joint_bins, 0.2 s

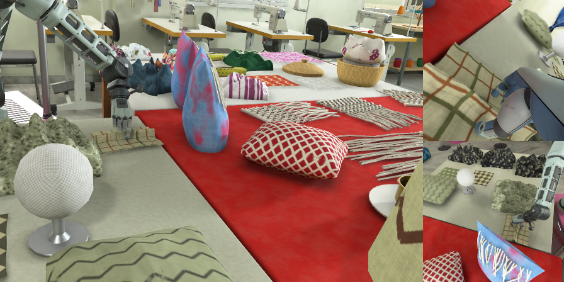R joints 2 31 52 117 -78 59 119, 762 226 23, 0 -1 -100, 93 -37 1, 29, tips 12 10 104, 12 68 105, 5 37 62, -8 34 55, -18 33 50. Camera 1865 -458 542, -66 65 -38, 67 73 9

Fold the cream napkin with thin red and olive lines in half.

127 129 127 129 126 128 130 93 128 128 128 128 128 128 128 128 128 128 128 128 128 128 128
